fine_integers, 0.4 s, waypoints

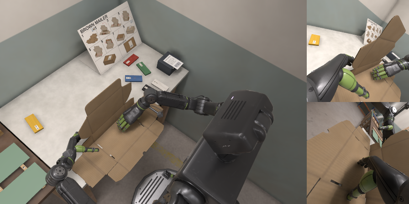R 449 -81 815, 21 0 -98, 11 99 2, 96, tips 14 -11 123, 22 102 125, 4 105 125, -13 105 122, -28 102 104. L 498 148 917, -31 -83 -46, -95 30 9, 95, tips 15 11 123, 21 -94 127, 4 -104 125, -12 -105 122, -28 -103 103. Base. Camera 122 365 1883, 24 -50 -83, -80 -59 13
44909,-8140,81525,1576,29271,144,9600,1443,-1062,12348,2245,10229,12505,415,10461,12496,-1253,10480,12195,-2814,10188,10367,49816,14835,91732,12982,-16827,6833,9508,1519,1072,12350,2086,-9448,12689,398,-10424,12540,-1246,-10460,12170,-2779,-10332,10282,0,0,0

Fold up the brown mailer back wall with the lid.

44708,-8540,80525,1565,30788,57,8481,1593,-969,12374,2426,8919,12789,374,10528,12545,-1248,10440,12199,-2840,10329,10284,55055,14502,88932,13908,-14044,8575,9600,1523,1083,12369,2084,-9946,12567,406,-10405,12511,-1243,-10478,12166,-2843,-10277,10302,-8,-25,0
